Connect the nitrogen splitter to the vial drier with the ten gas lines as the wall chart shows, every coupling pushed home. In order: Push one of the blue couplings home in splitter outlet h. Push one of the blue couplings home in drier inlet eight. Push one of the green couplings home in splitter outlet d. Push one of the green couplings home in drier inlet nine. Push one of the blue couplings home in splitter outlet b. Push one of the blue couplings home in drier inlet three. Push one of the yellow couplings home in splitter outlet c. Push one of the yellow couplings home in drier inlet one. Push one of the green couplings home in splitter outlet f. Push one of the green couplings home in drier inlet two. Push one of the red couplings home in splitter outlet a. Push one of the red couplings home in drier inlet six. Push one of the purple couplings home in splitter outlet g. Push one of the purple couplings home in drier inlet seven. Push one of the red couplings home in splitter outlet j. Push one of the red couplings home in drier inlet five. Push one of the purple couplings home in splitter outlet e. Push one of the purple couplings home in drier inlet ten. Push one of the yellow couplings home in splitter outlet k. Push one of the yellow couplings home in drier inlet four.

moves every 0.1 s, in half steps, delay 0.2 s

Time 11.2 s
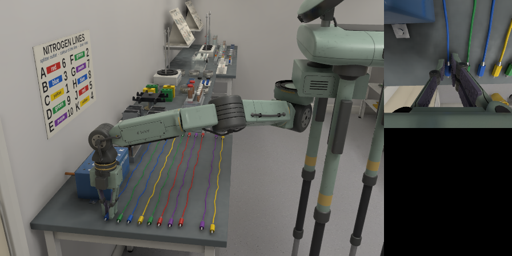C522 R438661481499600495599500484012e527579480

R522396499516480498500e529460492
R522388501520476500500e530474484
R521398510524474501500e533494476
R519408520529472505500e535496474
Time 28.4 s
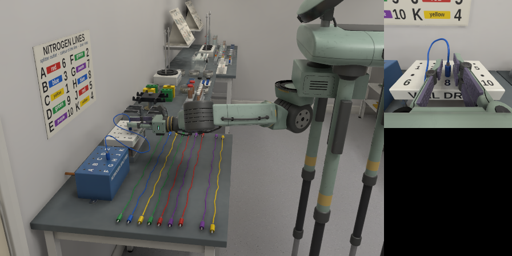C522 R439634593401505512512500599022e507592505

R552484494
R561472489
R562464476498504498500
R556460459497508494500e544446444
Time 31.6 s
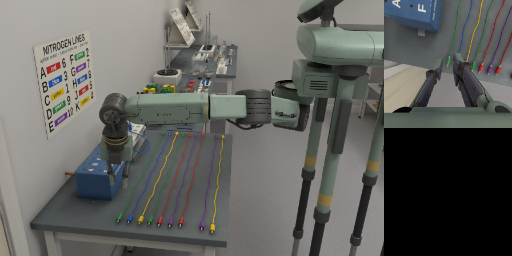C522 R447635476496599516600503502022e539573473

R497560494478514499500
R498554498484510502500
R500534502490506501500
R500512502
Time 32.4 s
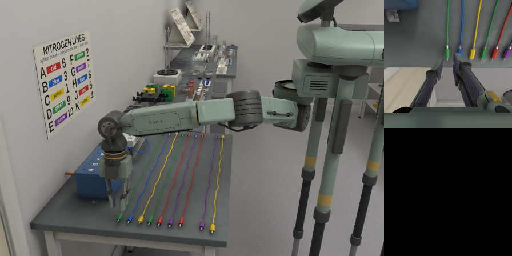C522 R447650474500600495599500488022e537575474

R500548532500502500500
R502556530500504500500
R501548512
R500532502
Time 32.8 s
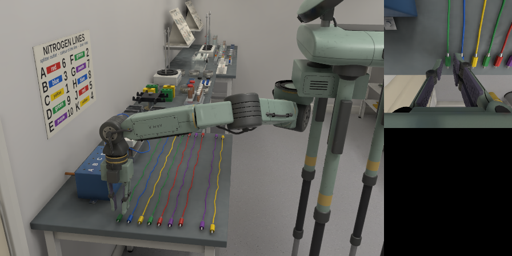C522 R447657478500600495599500486022e535577474

R500518500
hold
R500504500500500500478
hold
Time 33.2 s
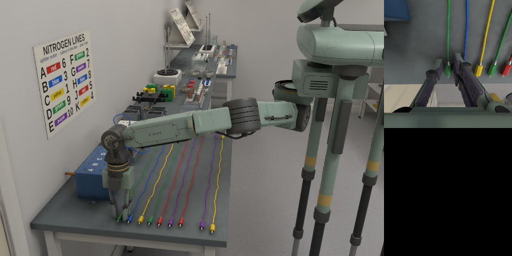C522 R447662479499600495599500486022e535580473

hold
hold
hold
hold
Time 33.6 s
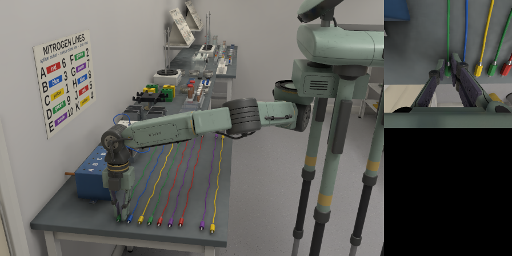C522 R447662479500600495599500486013e535580473

hold
hold
hold
hold
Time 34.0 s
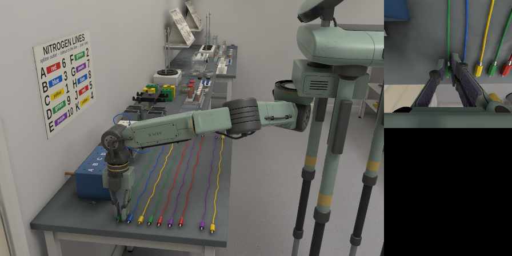C522 R447662479500600495599500486012e535580473

R498484498502498502500
R498460500504494502500
R498430500508490501500
R496406502512484499500
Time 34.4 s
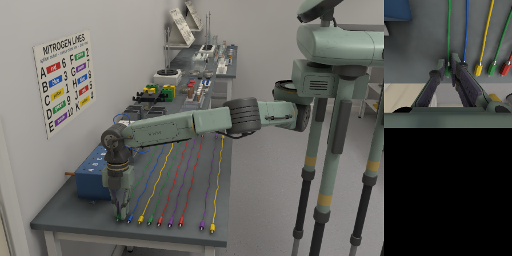C522 R447658479499600496599500488012e536578473

R494392503516478498500
R491386507520476500500
R490398517525474505500e506490499
R491416527531474508500
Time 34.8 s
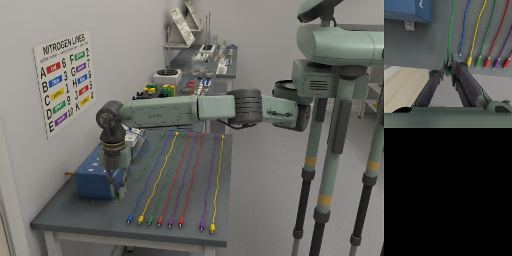C522 R446637479499600507600501502012e537572475

R493444543536476512500
R491462558540476517500
R490474566541476519500
R490478568543476521500
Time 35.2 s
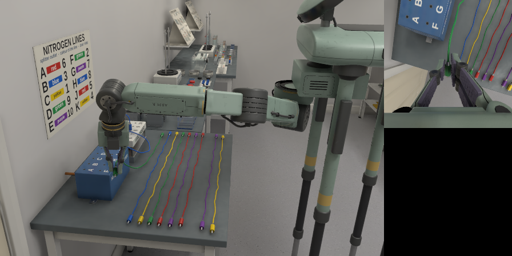C522 R444623488488595530598506521012e542572471

R490482568543478523500
R490482568543478523500
R492480569543476523500
R492480569543476523500
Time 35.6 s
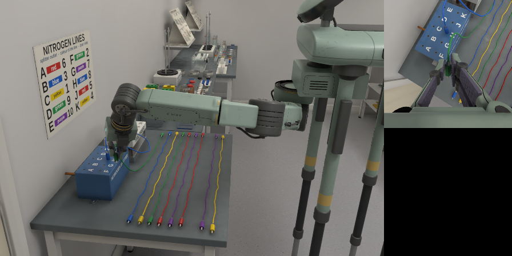C522 R442618502467578553591511540012e552579463

R490480570545476523500
R490480570545478523500
R490480570545478523500
R490480568541476523500e527548487
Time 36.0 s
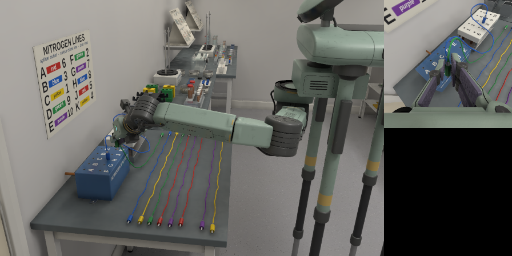C522 R440613517446553566581509559012e561590457

R479482563537474524500e515538492
R465488557533472524500e492518501
R444498551529466525500e465482512
R429508547523460523500e439436527
